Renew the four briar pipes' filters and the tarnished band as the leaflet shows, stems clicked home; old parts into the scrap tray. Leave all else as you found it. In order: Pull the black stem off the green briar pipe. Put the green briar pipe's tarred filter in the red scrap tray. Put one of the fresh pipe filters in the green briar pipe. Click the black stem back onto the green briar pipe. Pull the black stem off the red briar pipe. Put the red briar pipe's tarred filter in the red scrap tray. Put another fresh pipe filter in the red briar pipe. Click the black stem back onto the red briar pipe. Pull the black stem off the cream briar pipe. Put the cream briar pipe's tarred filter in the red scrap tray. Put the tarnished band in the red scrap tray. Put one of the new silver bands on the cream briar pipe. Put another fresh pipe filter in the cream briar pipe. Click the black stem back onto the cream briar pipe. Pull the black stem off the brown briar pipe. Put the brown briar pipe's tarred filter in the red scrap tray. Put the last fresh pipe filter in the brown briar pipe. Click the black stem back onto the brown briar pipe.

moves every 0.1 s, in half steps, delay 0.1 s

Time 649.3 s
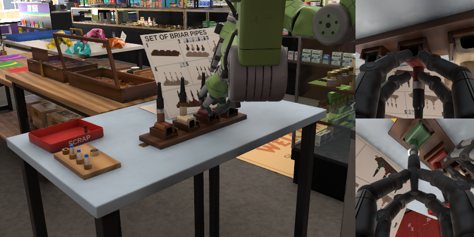C519 R529562546466594502493500400007t518488646i518511646m482505646r482495646e596523485 L522584523477577560406500465005t518511646i518490646m482488646r482512646e530535408

R501528497t500515493i500479489m500477487r500523487 Lt500498499i500504498m500503499r500497499
R501524497 Lt500495498i500509497m500508497r500492497
R501526497t500517492i500476488m500475485r500525485 Lt500501501i500499501m500500501r500500501
R501532496t501520489i500472484m500471481r500529481 Lt500499500i500501500m500501500r500499500
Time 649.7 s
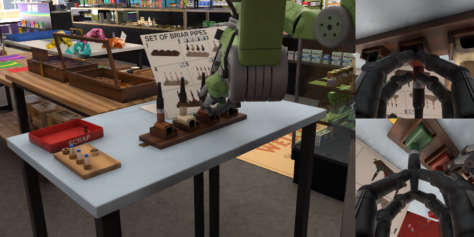C519 R529565546465594503493501400006t518489645i518511645m482505646r482495646e596524485 L522584522477577560406500465000t518509646i518493645m482492645r482508645e530535408

R501530496t501523488i500467481m500467477r500533477 L500500500m500500501r500500501
R501528496t501526486i500463477m500463473r500537473 Lt500501501i500497501m500498501r500502501
R501516497t500529483i500460473m500460468r500540468
R501506497t500531480i500457468m500457463r500543463
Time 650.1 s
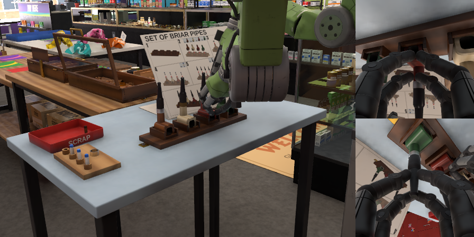C519 R529565546466594504493501400005t518489645i518510644m482505645r482495645e596524485 L522584522477576560406500465002t518510646i518491646m482491646r482509646e530535408

R501496497
R501488496
R499488496
R501490497t500526485i500463476m500462472r500538472
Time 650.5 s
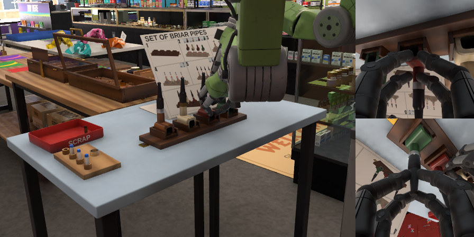C519 R529564546466594502493500400005t518489645i518510644m482504645r482496645e596524485 L522584523477577560406500465004t518510647i518490646m482490646r482510646e530535408

Rt500521490i500470483m500469480r500531480
Rt500515494i500478490m500477487r500523487
Rt500514494i500478490m500478488r500522488
hold
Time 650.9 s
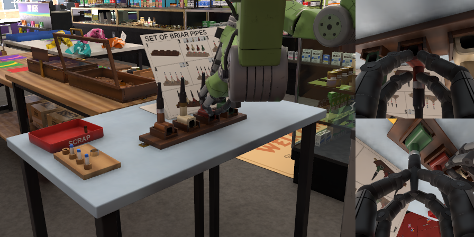C519 R529563546466594502493500400007t518488646i518511645m482505646r482495646e596524485 L522584523477577560406500465004t518510647i518490646m482490646r482510646e530535408

hold
hold
R501504497t500511495i500483492m500483491r500517491
R501510497t500504499i500494498m500494498r500506498
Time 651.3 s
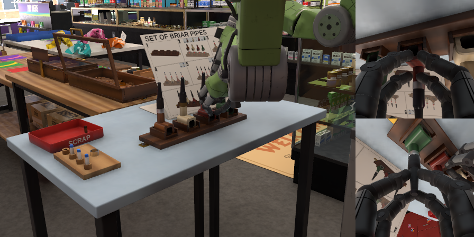C519 R529564546466594502493500400007t518488646i518511646m482505646r482495646e596524485 L522584523477577560406500465004t518510647i518490646m482490646r482510646e530535408

R499508498t500499500i500501500m500501500r500499500
Rt500499500m500501500r500499500
Rt500498500i500502500m500502500r500499500
R501498497t500498500i500502500r500498500
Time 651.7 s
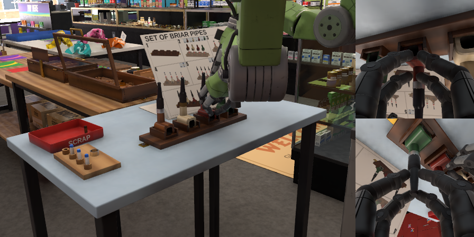C519 R529565546466594502493500400011t518486646i518513646m482507647r482493647e596524485 L522584523477577560406500465004t518510647i518490646m482490646r482510646e530535408

R501476497t500494500i500506500m500507500r500493500e498486501 Le500502500
R499448496t500492500i500508500m500512500r500488500
R493422492t500494500i500506500r500489500
R484414482t500498500i500503501m500508500r500492500
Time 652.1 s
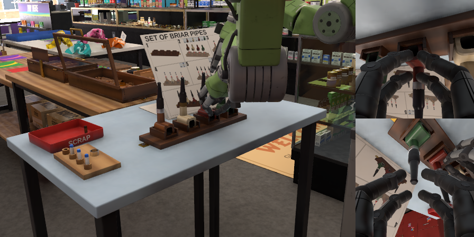C519 R529556546465594503493500400025t518479646i518520646m482517647r482484647e595520486 L522584523477577560406500465004t518510647i518490646m482490646r482510646e530535408

R458438461
R433474442
R424504434
R430524440 L499500498
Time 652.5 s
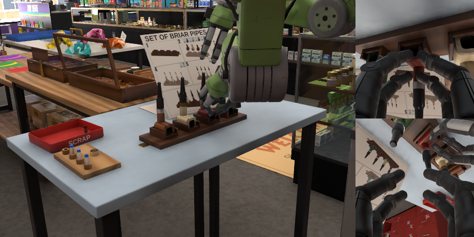C519 R517549536466594503493500400026t518479646i518520647m482520647r482480647e591519486 L522584523477577560406500465004t518510647i518490646m482490646r482510646e530535408

R461556464 L499512498
R493578490 L501522497
R509574501 L502524499
R508550504 L502522499
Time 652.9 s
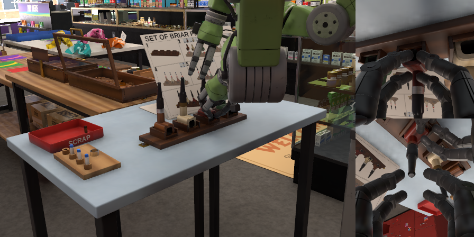C519 R512562532466594502493500400025t518479646i518520647m482520647r482480647e592523484 L522587523477577560406500465002t518508646i518490646m482490646r482510646e530535408

R505526503 Lt500503501
R500508500500502500500 Lt500504501
Lt500505502m500499501
R498500501 Lr500500501
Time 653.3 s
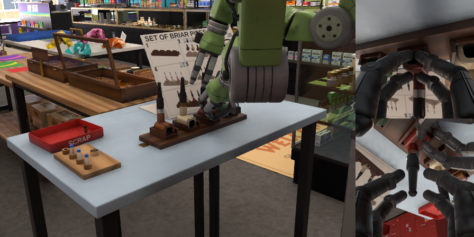C519 R513565532466594503492500400025t518479646i518520647m482520647r482480647e592524483 L522587523477576561406500465001t518507645i518490646m482490646r482511646e530535408

Rt500502500i500497500m500497500r500503500 Lt500506502
Rt500504500i500495500m500495500r500505500 Lt500507502m500498501
R499500503i500495500 L499512496
Rt500504500i500494500m500495500r500505500 Lt500507503
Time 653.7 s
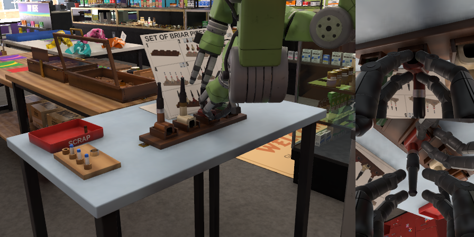C519 R513565532466594503492500400019t518482646i518517647m482517647r482483647e592524483 L522587523477576561406500465002t518508645i518490646m482491646r482511646e530535408

Rt500504500i500494500m500495500r500505500 Lt500508503
Rt500504500i500494500m500495500r500505500
Rt501504501i500494500m500495500r500505500 Lt500509503m500497501r500500501
Rt501499500i500499499m500495500r500505500
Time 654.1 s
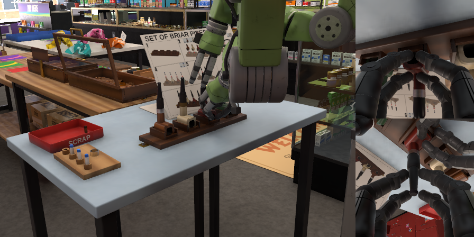C519 R513565532466594503492500400011t518486647i518512648m482511647r482489647e592524484 L522587523477576561406500465002t518508645i518490646m482490646r482511646e530535408

Rm500495500r500505500 Lt500509504m500497502
Rt500499499m500495500r500505500 Lt500510504
Rt500507497i500489496m500492496r500508496
R500500500t500521491i500471485m500475485r500525485 Lm500497501r500499501
Rt500532482i500457470m500461469r500539469 Lt500510504
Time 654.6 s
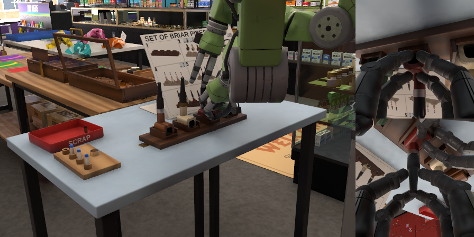C519 R513565532466594503492500400010t519486646i518511646m482506646r482494646e592524483 L522587523477576561406500465003t518509646i518490646m482490647r482511647e530535408

Rt500534478i500454463m500458464r500542464 Lt500511504
Rm500459465r500541465 Lr500499500
R498496501t500533479m500459466r500541466
R498494501t500532480
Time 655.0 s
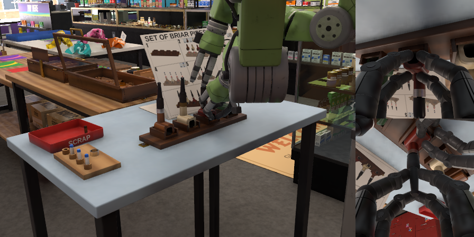C519 R513565532466594503492500400006t519488645i518511646m482505644r482496644e592524483 L522587523477576561406500465003t518509646i518490646m482489647r482511647e530535408

R498490501 Lt500512503
R500488500 Lm500499500
R500484500
R498480501
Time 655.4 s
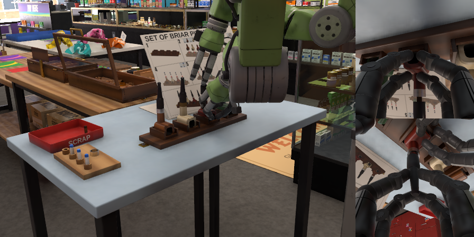C519 R513563532466594503492500400006t519488645i518511646m482505645r482496644e592523484 L522587523477576561406500465003t519510646i518490646m482489647r482511647e530535408

R498474501 Lt500512504
R497472499 Lr500498499
R499482498 Lt500513504
hold
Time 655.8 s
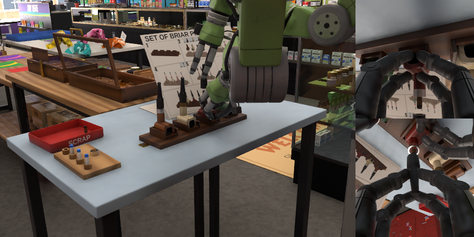C519 R513558532466594503492500400006t519488645i518511646m482505645r482496644e591522484 L522587523477576561406500465003t518510646i518490646m482489647r482511647e530535408

Lm500499500
Lt500513504m500499500
hold
Lm500499501
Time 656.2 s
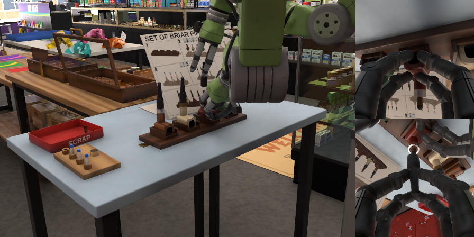C519 R513557532466594503492500400006t519488645i518511646m482505645r482496644e591522484 L523587523477576561406500465004t518510646i518490646m482489646r482510646e530535408

R496502501
Lt501513504
R496502501 Lr500500501
Lm500499501
Lt501512504r500501501
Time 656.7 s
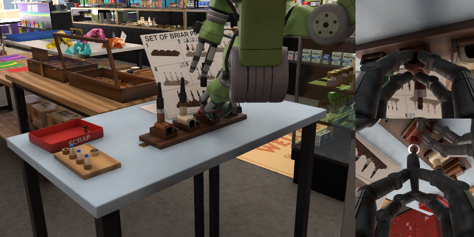C519 R512558532466594503492500400006t519488645i518511646m482505645r482496644e591522485 L523587523477576561406500465004t518510646i518490646m482490647r482509646e530535408

hold
R495496512 L494500496497500499500t501518504i500494500m500493501r500508501
R495492535 L494478496495500497500t501523503i500491500m500488501r500513500
R503488560 L494446496491496497500t501523502m500489500
R519488580 L498418494484492495500t500517500m500496499r500505499
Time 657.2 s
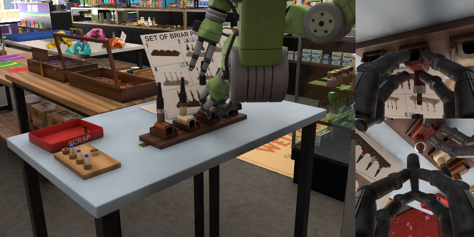C519 R512557539466594502492500400006t519488645i518511646m482505645r482496644e588521488 L522582522478578558407500464030t519530649i518483646m482481647r482519647e530535409

R544490585 L499410504476490491500t499494498
R567494579 L492418521473488488500t499487498r500498500
R580496571 L481442540473488488500t499487499
R580498567502500499500 L472470555478490490500t500493499
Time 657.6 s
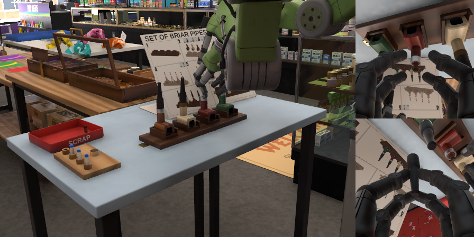C519 R524555556466594502492499400006t519488645i518511646m482505645r482496644e589519495 L520567526480588542410501457025t518522647i518481647m482480646r482519646e530531424

R568500556 L470490556480492492500
R548500539 L474500544486494494500
R526498521 L481500525492496496500
R511496507 L492498507
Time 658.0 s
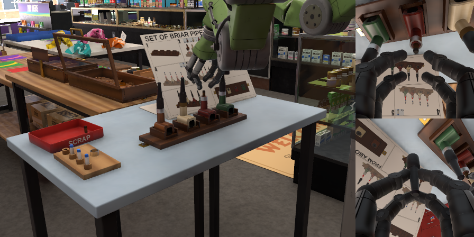C519 R535555565466594502492500400006t519488645i518511646m482505645r482496644e591518498 L515567535483593532412500453022t518520647i518481647m482480646r482519646e529527440

hold
hold
L501498497500498500500
R499500498
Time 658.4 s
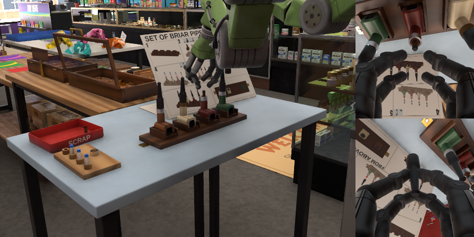C519 R535555565466594503492500400006t519488645i518511646m482505645r482496644e592518498 L515567535483593532412500452022t518520647i518481647m482480646r482519646e529526440

hold
Rt500531481i500453462 L499510498t500495500i500505500m500505500r500495500
L499524498
L501530497t500495500i500505500
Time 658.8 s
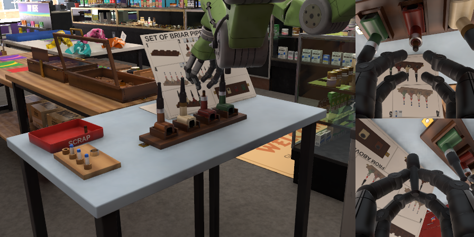C519 R535555566466594503492500400006t519488645i518511646m482505645r482496644e591518498 L515569536483593531412500452016t518516647i518484647m482483646r482516647e529527440

L501522497t500495500i500505500m500505500r500495500
Lt500495500i500505500m500505500r500495500
L501502496t500495500i500505500m500505500r500495500
Lt500495500i500505500m500505500r500495500
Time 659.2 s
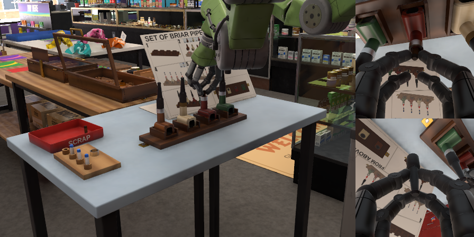C519 R535555565466594503492500400006t519488645i518511646m482505645r482496644e591518498 L515572535483593531412500452006t518511647i518489647m482489647r482510647e529527440

Lt500501500i500500499m500505500r500495500
L499496498i500500499m500505500r500495500
L499488498t500498499i500503499m500503500r500498500
L499478498t500492497i500509497m500505497r500494497
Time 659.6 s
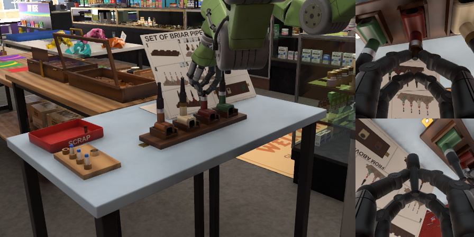C519 R535555565466594503492500400006t519488645i518511646m482505645r482496644e591518498 L515571536483593531412500452007t518512647i518488647m482493647r482507647e529527440

L501472497t500488496i500515494m500511494r500489494
L499470498t500487494i500519491m500515491r500485491
L499472498i500519491
L499478498t500488495m500514493r500486493
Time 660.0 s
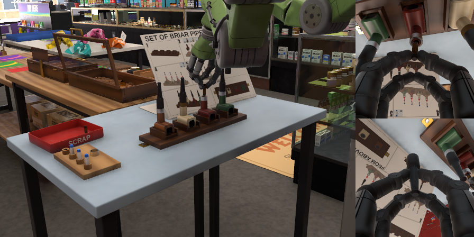C519 R535555565466594503492500400006t519488645i518511646m482505645r482496644e591518498 L515566536483593531412500452003t518509646i518490647m482494645r482505645e529526441

hold
hold
hold
L477486493500496500500
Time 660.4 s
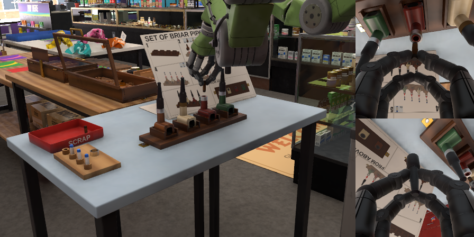C519 R535555566466594503492500400006t519488645i518511646m482505645r482496644e591518498 L515564536483593531412500452003t518509647i518490647m482494645r482505645e529526441

L450478489500490500500
L420486486500484500500
L398504482500478500500
L386516480501474502500
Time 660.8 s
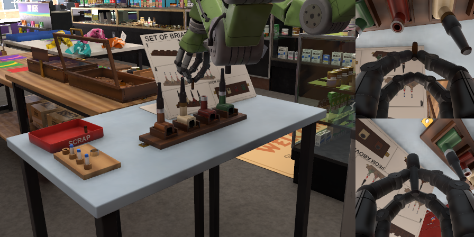C519 R535555565466594503492500400006t519488645i518511646m482505645r482496644e591518498 L500562533480593529418500443003t518509647i518490647m482494645r482505645e525525442

L386522480501474502500
L386524480501476502500
L388522479501476502500
L388522479501474502500
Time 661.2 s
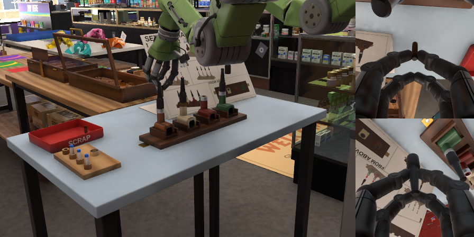C519 R535555565466594503492500400006t519488645i518511646m482505645r482496644e591518498 L476567530475593525429500429003t518509647i518490647m482494645r482505645e518525443

L386522480503474501500
L388522479503474501500
L388522479501474502500
L388522479501476502500
